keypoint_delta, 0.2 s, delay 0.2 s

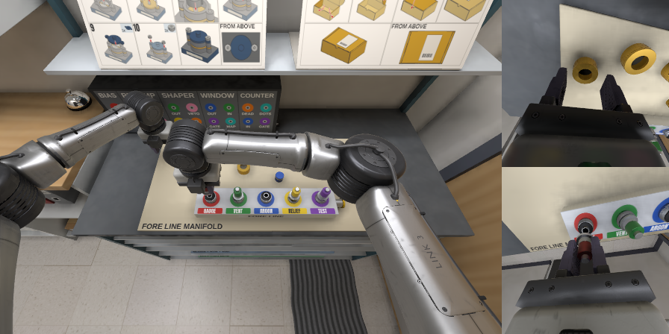R -120 470 228, 0 100 0, 100 0 0, 21. L -289 545 411, 0 100 0, 100 0 0, 57. Base. Head 0 59. Camera 604, 0 85 52, 100 0 0

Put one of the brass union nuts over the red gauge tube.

R501522500521499501479499501 L501523499 B500500500 E500500
